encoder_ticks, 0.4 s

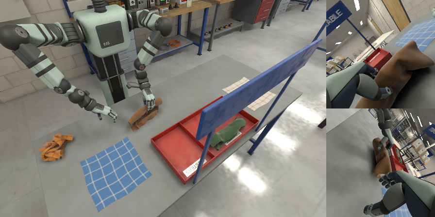R joints 124 41 6 116 -11 -2 -89, 430 -220 90, 0 0 -100, 55 83 0, 66, tips 13 0 104, 18 78 105, 3 78 105, -11 79 103. L joints 101 1 43 110 43 54 14, 480 2 72, 21 -19 -96, -98 1 -21, 15, tips 15 -18 105, 17 -48 105, 1 -42 107, -11 -40 103. Torso joints 838. Base. Camera 1086 -309 770, -57 40 -72, 58 82 -1
3460,2509,2111,3367,1928,2030,1037,66,13,0,104,18,78,105,3,78,105,-11,79,103,3195,2065,2540,3298,2532,2668,2206,15,15,-18,105,17,-48,105,1,-42,107,-11,-40,103,838,0,0,2048

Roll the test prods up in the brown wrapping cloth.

3460,2509,2111,3367,1928,2030,1038,66,13,0,104,18,78,105,3,78,105,-11,78,102,3172,2058,2553,3307,2575,2670,2242,0,14,-36,100,17,-40,102,4,-34,103,-11,-39,102,838,0,0,2048
